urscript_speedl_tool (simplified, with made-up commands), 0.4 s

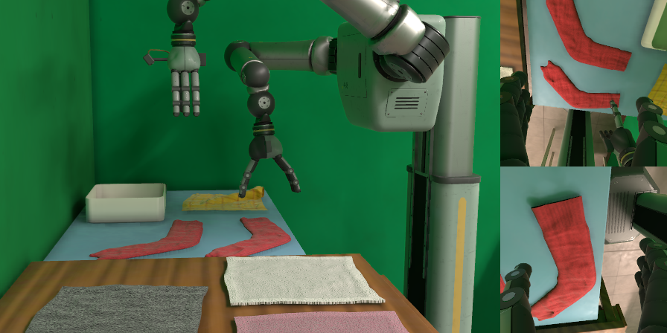R 53 321 1690, 10 99 -12, 99 -8 15, 126, tips 0 -75 145, 23 74 147, 0 74 147, -23 74 147. L -159 91 1530, 0 100 0, -16 0 99, 126, tips 0 76 145, 23 -74 147, 0 -74 147, -23 -74 147. Base. Camera 425, 0 15 99, 100 0 0

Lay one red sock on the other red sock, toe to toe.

right: speedl(in_tool([0.031, -0.014, -0.008, 0.15, 0.25, -0.35]), a=5)
right: rq_move(0)
right: set_thumb([0.000, 0.000, 0.000])
right: set_index([0.000, 0.000, 0.000])
right: set_middle([0.000, 0.000, 0.000])
right: set_ring([0.000, 0.000, 0.000])
left: speedl(in_tool([0.000, 0.000, 0.000, 0.00, 0.00, 0.00]), a=5)
left: rq_move(0)
left: set_thumb([0.000, 0.000, 0.000])
left: set_index([0.000, 0.000, 0.000])
left: set_middle([0.000, 0.000, 0.000])
left: set_ring([0.000, 0.000, 0.000])
set_base([0.000, 0.000, 0.000])
